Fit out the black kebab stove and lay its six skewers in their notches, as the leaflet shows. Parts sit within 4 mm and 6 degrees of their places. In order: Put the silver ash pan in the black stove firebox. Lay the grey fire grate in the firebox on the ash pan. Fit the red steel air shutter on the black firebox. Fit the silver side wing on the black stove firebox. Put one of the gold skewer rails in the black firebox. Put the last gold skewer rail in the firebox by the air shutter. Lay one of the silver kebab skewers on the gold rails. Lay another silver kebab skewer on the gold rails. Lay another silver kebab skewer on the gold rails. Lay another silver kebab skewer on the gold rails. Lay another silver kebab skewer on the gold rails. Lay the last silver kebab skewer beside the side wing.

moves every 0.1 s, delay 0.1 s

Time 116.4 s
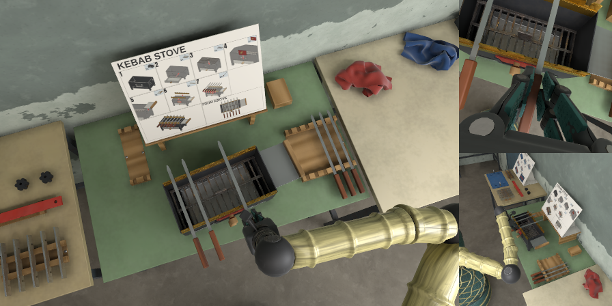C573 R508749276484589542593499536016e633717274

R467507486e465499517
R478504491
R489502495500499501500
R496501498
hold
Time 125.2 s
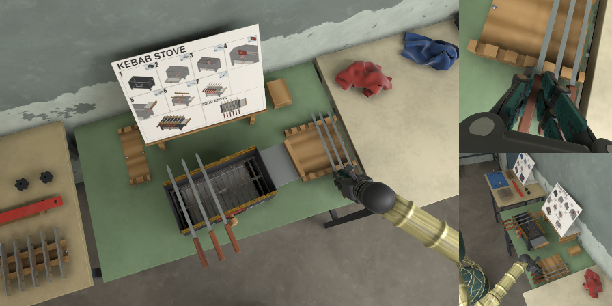C573 R593790319487588545596500529016e692731214

R475453487500499499500
R469456484
R465459483500499500500
R464462482500498500500
R462465480e485496527
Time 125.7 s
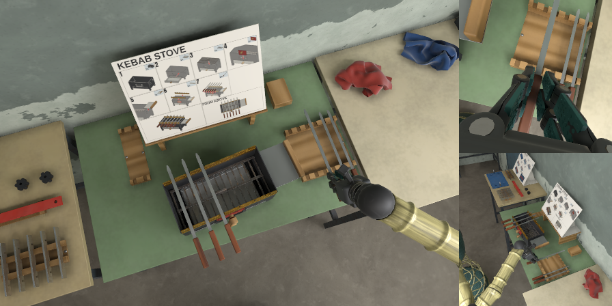C573 R578764311486588545595499530016e687728224

R458468479500499500500e482497531
R455472478500499500500e477495535
R454477477500498500500
R453483475
R451487475500498500500
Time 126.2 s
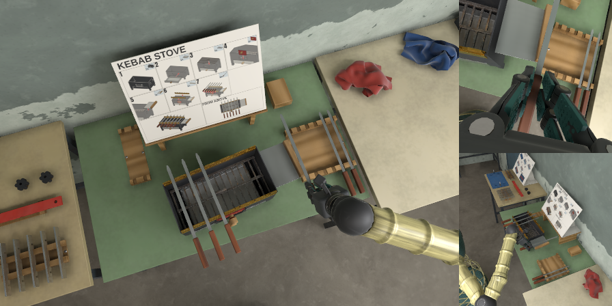C573 R558750300486588544595499532016e677726238

R451493475500498500500
R450497475e462494538
R450501475500498500500
R451505477500498500500
R452507478500498500500
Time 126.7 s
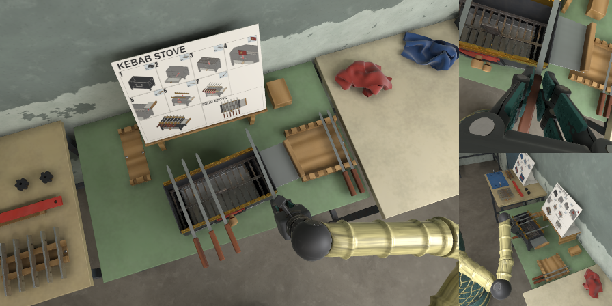C573 R531747286484589544594499535016e657721259

R456508480500498501500e457497528
R465507485500498501500e466500521
R477505490500498500500e477501514
R488503494
hold
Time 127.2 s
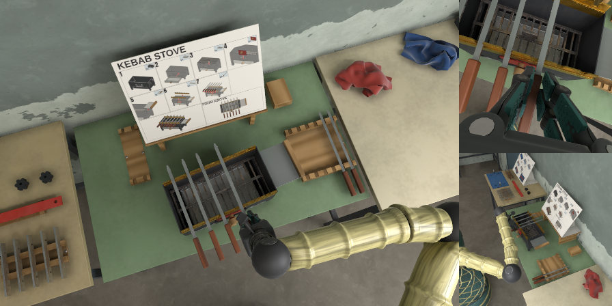C573 R510751277483589543593499538016e637719273

hold
R500499500501500501500
hold
hold
R500505500
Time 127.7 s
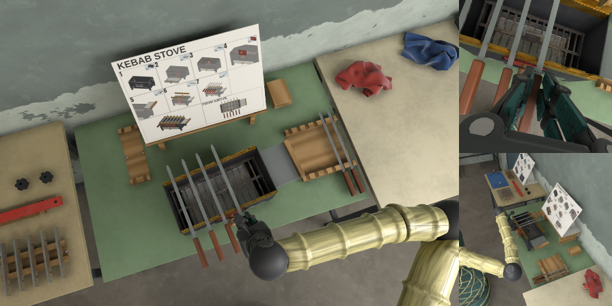C573 R509751277482588543592500538016e636719273

R500510499500499501500
R499511499
R500509500501500501500
R499508500
R499507500
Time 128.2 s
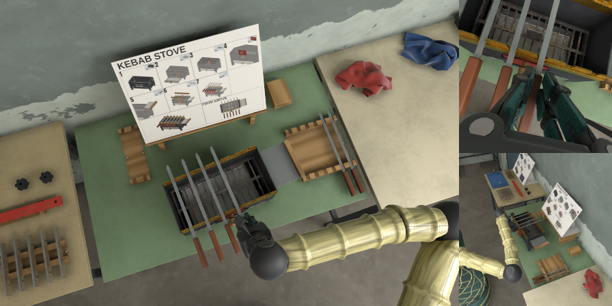C573 R509756277481588544592501539016e637722273

R500504500
hold
R500500499
hold
hold
hold
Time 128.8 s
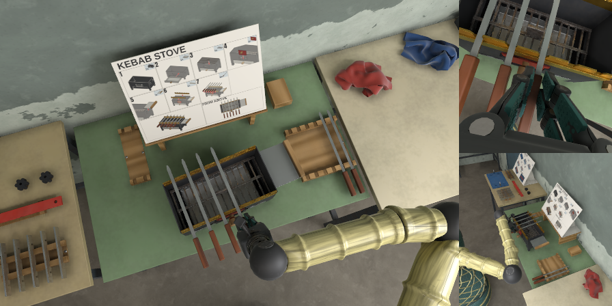C573 R509758277481588544592501539016e637722273

R500499500500500500510
R500499500500500500504
hold
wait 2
R499500499
hold
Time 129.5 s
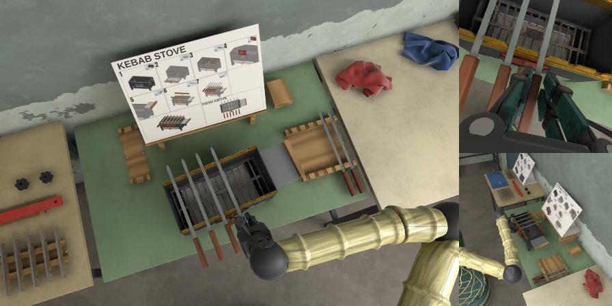C573 R509758277481588544592501539020e637722273

hold
hold
R502490495
R505480490
R508475488
R512477490e509493494
